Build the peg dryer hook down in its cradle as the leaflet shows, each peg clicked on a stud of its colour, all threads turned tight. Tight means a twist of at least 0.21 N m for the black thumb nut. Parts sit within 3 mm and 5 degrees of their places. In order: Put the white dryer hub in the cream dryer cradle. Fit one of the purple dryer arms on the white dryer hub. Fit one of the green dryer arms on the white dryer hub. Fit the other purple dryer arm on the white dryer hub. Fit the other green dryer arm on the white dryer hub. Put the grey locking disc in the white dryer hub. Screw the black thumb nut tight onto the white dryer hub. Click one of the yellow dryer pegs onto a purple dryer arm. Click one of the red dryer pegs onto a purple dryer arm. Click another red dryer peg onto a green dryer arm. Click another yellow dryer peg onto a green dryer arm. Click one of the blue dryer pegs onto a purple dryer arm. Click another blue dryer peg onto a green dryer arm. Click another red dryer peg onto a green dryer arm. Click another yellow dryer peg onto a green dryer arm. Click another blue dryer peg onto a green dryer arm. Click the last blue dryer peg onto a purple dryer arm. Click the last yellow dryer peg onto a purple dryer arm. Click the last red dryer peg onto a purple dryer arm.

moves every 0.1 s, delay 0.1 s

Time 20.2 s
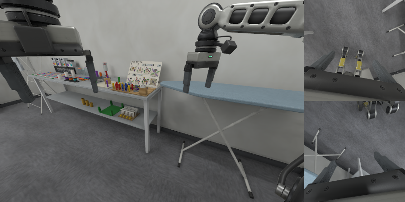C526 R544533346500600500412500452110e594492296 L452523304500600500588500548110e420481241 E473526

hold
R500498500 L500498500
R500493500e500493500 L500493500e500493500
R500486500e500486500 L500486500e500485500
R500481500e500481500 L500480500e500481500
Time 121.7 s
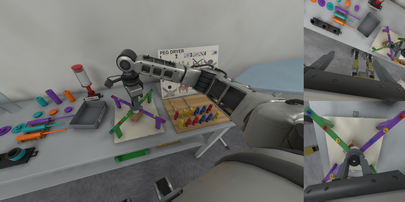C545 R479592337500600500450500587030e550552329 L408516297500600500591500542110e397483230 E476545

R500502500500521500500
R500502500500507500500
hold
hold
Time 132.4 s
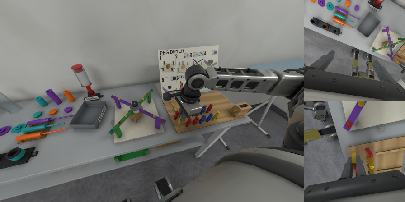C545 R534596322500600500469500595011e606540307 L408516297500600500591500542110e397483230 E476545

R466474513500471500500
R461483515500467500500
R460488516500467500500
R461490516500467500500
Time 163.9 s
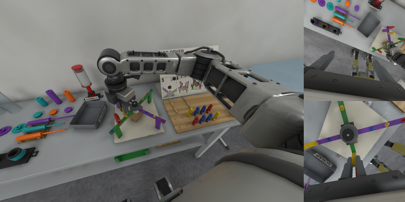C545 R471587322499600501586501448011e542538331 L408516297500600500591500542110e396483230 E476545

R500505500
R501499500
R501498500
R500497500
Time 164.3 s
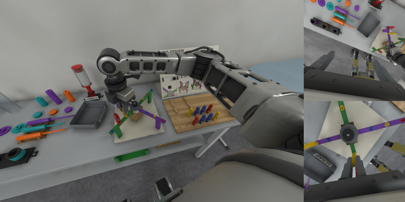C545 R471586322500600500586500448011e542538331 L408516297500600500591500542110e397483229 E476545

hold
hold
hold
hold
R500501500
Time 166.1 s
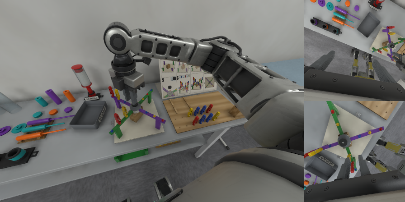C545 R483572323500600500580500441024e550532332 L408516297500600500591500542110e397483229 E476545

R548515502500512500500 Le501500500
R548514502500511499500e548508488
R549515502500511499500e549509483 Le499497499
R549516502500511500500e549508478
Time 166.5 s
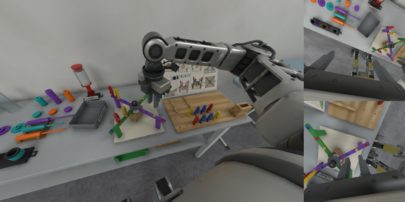C545 R504578324500600500569500427024e573533328 L408515297500600500591500542110e397482230 E476545

R548514503500511500500e549503474
R548515502499511499500e546501471
R548514502500512499500e544499467
R548514502500512500500e541496463
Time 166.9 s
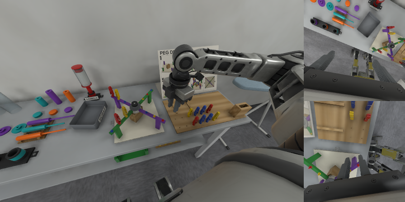C545 R526586325500600500555500416024e595536317 L408516297500600500591500542110e397483229 E476545

R548515502500511500500
R548515503500511500500
R548514503500511500500
R548514503500511499500
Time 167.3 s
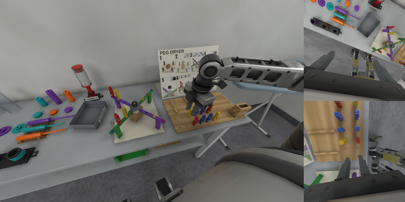C545 R548592327499600500539500408024e612534300 L408516297500600500591500542110e397483229 E476545

R544513502500511499500
R537511501500509500500
R521506501500505500500
hold
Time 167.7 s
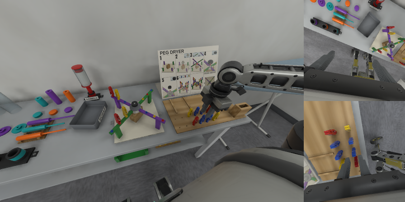C545 R564597328500600500526500403024e620528285 L408516297500600500591500542110e397483229 E476545

R500500500
hold
R500501500
R500508500500499500500
R499515500
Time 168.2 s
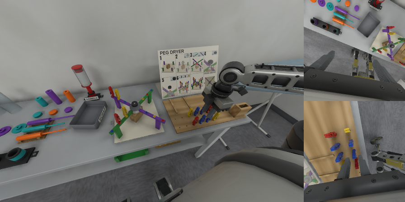C545 R566598328500600500525500403024e621528284 L408516297500600500591500542110e397483229 E476545

R499518501500499500500
R500517501
R500514500
R500510500
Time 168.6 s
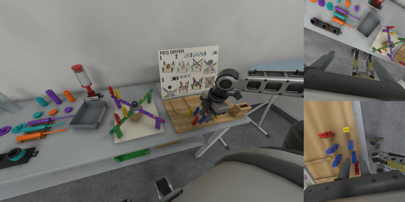C545 R566605328500600500526500403024e620529286 L408516297500600500591500542110e397483229 E476545

hold
R500501500
hold
R500500500500500500476
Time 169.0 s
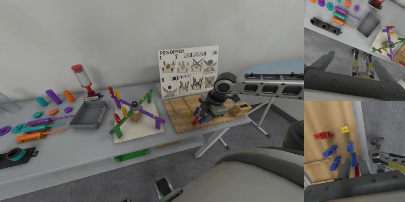C545 R566608328500600500526500403024e620529287 L408516297500600500591500542110e397483229 E476545

hold
hold
hold
R500494500
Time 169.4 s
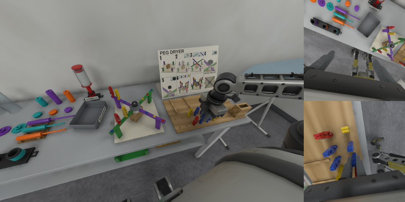C545 R566608328500600500526500403011e620529287 L408516297500600500591500542110e397483229 E476545

R500482500
R498470500
R494462501500501500500
R484462503500504500500
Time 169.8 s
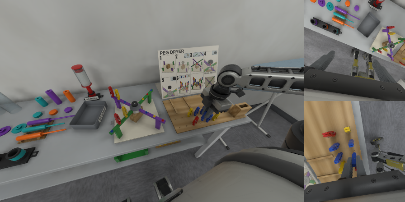C545 R565598328500600500526500403011e620528285 L408516297500600500591500542110e397483229 E476545

R472467505500506500500
R462476508500508500500
R454486509500511500500
R450492509499512500500e469510548
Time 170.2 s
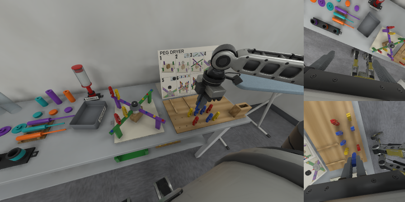C545 R551585331500600500515500401011e616531294 L408516297500600500591500542110e397483229 E476545

R449494510500511500500
R449494510500511500500
R449495509500512501500
R450495510500512501500
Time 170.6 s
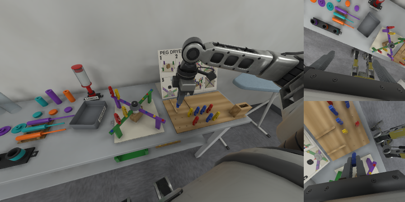C545 R532582334501600500500500400011e600535313 L408516297500600500591500542110e397483229 E476545

R450495510500511500500
R449495509501511500500
R449495509501512500500
R450494509500512501500e451494516
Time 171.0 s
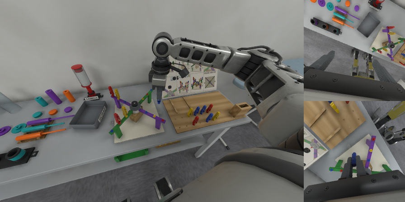C545 R506580338501600500480500402011e579536326 L408516297500600500591500542110e397483229 E476545

R450494510500511501500
R449494510501511501500
R449495509501511500500
R450496509500511500500
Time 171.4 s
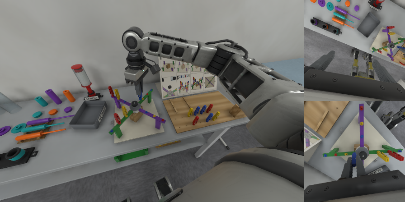C545 R483577342500600500463500407011e556534331 L408516297500600500591500542110e397483229 E476545

R452499509500511501500
R464507508501508501500
R482517504501504501500
R495519502
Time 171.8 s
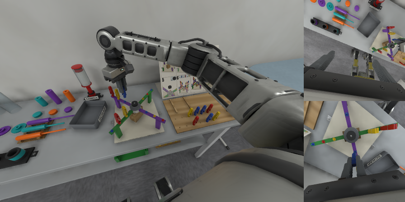C545 R465578345501600500450500413011e536533330 L408516297500600500591500542110e397483229 E476545

R500510501
R500502501
R500500500
hold
R500501499
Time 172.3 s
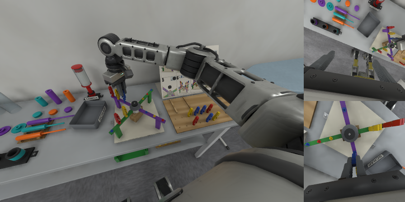C545 R465582345500600500450500414011e535536330 L408516297500600500591500542110e397483229 E476545

R500502499
R500504499
R500505500
R500506500
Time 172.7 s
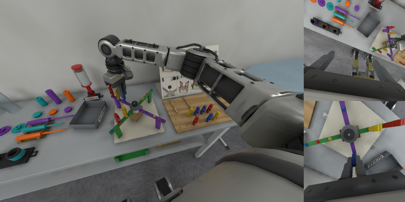C545 R465584345500600500450500414011e535536330 L408516297500600500591500542110e397483229 E476545

R500508500
R500512500
R500516500
R500518500
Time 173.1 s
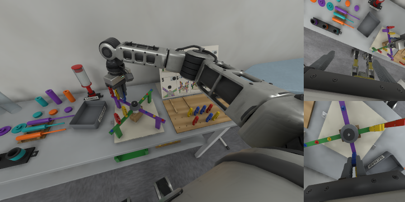C545 R464585345499600501450500414011e535537330 L408516297500600500591500542110e397483230 E476545

hold
R500509500
R500502500e502498500
R500498500e499495501
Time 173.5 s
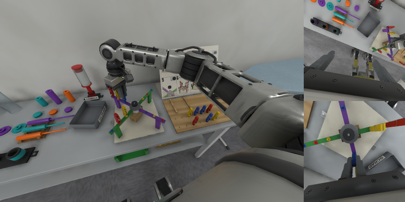C545 R465586345500600500450500414011e535538330 L408516297500600500591500542110e397483230 E476545

hold
hold
hold
hold
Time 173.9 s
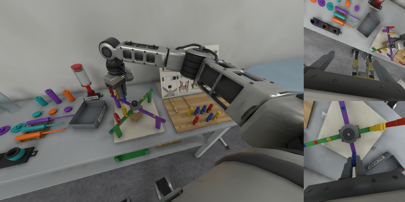C545 R465585345500600500450500414011e535536330 L408515297500600500591500542110e397483229 E476545

hold
hold
R500501500500500500513
hold
hold
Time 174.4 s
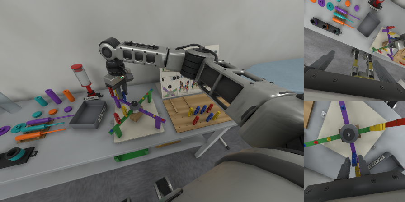C545 R465585345500600500450500414024e535536330 L408515297500600500591500542110e397483229 E476545

hold
R501498500
R501488500
R500475500
R501466500
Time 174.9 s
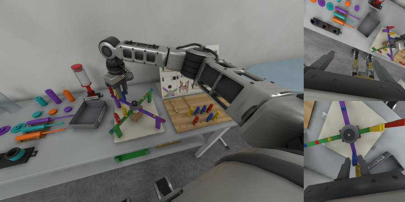C545 R465583345500600500450500414024e535535330 L408515297500600500591500542110e397483229 E476545

R506464499500499500500
R523480499500495500500
R540499498500491500500
R549511497500489499500e550506503
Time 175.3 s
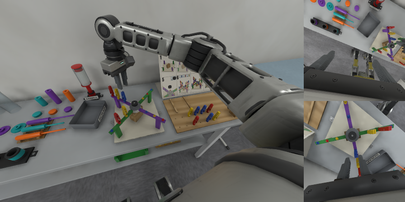C545 R469570345500600500453500412024e539530331 L408515297500600500591500542110e397483230 E476545

R550514497500488499500
R549515497499488500500
R549515497499489500500
R550515497500489500500
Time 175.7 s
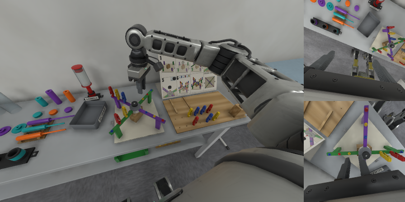C545 R491577344500600500469500405024e561534331 L408516297500600500591500542110e397483229 E476545

R550514497500489500500
R549514498500489499500
R549515498499489499500
R549515497499489500500
